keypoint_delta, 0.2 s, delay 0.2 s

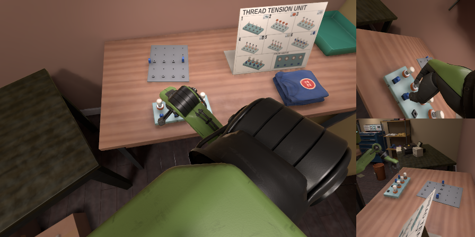R -26 570 352, 14 99 10, -54 -1 84, 14, tips 15 26 125, 15 68 125, 6 43 74, -10 40 66. Base. Head -40 62. Camera 680, 0 88 47, 100 0 0

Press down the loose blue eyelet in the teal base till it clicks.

R511505504453505483470504482t500500500i500499500m500500500r500500499 B500500500 E500500
